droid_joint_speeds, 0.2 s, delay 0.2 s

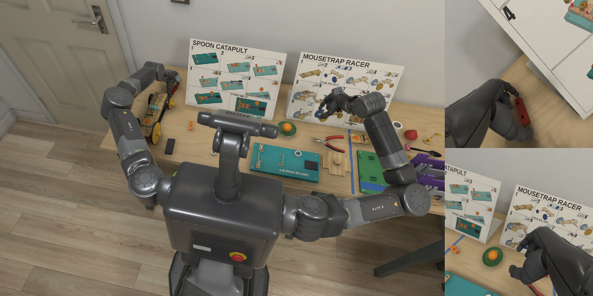R joints 74 67 -44 107 83 -73 44, 517 -279 209, 0 41 -91, 100 0 0, 19, tips 15 23 124, 15 71 126, 6 43 74, -10 41 66, -22 40 59. L joints 102 42 -120 52 113 -34 -5, 691 386 15, 0 0 -100, -99 16 0, 50, tips 15 -2 125, 15 -91 126, 6 -43 74, -10 -40 66, -22 -39 60. Torso joints 216. Base. Camera -267 -39 1023, 55 10 -83, 21 -98 2

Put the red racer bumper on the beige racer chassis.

[0.00, 0.00, 0.00, 0.00, 0.00, 0.00, 0.00, 0.80, 0.000, 0.000, 0.000, 0.000, 0.000, 0.000, 0.000, 0.000, 0.000, 0.000, 0.000, 0.000, 0.000, 0.000, 0.000, 0.00, 0.00, 0.00, 0.00, 0.00, 0.00, 0.00, 0.56, 0.001, -0.036, 0.001, 0.000, 0.038, 0.000, 0.000, 0.000, 0.000, 0.000, 0.000, 0.000, 0.000, 0.000, 0.000, 0.000, 0.000, 0.000, 0.00]
